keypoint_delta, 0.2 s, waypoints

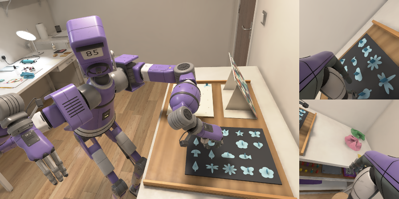R -359 471 399, 0 100 0, 75 0 -67, 96, tips 15 -12 123, 21 106 124, 4 106 125, -13 107 122. L 178 633 564, 12 96 24, -99 10 10, 8, tips 15 -30 125, 16 -63 126, 7 -43 74, -10 -40 66. Camera 1587, -7 55 83, 99 13 0

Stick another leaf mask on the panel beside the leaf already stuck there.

R500500500500499501500499501 L499500498497502500506500499t500500500i500500500m500500500r500500500
